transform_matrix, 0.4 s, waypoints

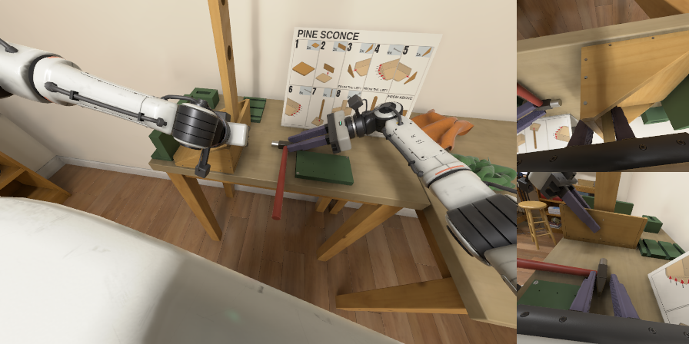R 579 66 19, -15 86 -50, 99 17 0, 31. L 509 234 56, 71 13 -69, -17 99 0, 29. Base. Head 20 52. Camera 140 25 413, 58 21 -79, 34 -94 0
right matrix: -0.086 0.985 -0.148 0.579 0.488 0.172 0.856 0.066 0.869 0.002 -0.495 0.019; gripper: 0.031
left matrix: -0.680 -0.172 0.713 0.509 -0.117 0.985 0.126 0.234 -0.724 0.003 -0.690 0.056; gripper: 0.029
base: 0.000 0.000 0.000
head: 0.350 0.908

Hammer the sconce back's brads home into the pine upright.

right matrix: -0.085 0.986 -0.142 0.580 0.492 0.165 0.855 0.067 0.867 0.002 -0.499 0.016; gripper: 0.002
left matrix: -0.697 -0.171 0.697 0.507 -0.120 0.985 0.121 0.238 -0.707 0.000 -0.707 0.049; gripper: 0.000
head: 0.348 0.908
